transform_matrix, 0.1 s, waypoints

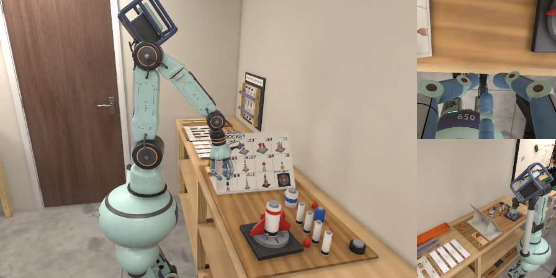R 296 -62 1046, 17 -7 -98, -45 -89 -2, 21, tips 0 -19 147, 16 9 146, -16 9 147. Base. Camera -28 -1072 1595, 23 91 -34, 97 -23 2
matrix: 0.878 -0.448 0.170 0.296 -0.443 -0.894 -0.069 -0.062 0.183 -0.015 -0.983 1.046; gripper: 0.021; thumb: 0.000 -0.019 0.147; index: 0.016 0.009 0.146; middle: -0.016 0.009 0.147
base: 0.000 0.000 0.000

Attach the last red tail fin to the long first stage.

matrix: 0.965 -0.228 0.131 0.283 -0.228 -0.973 -0.013 -0.028 0.131 -0.018 -0.991 1.066; index: 0.016 0.009 0.147
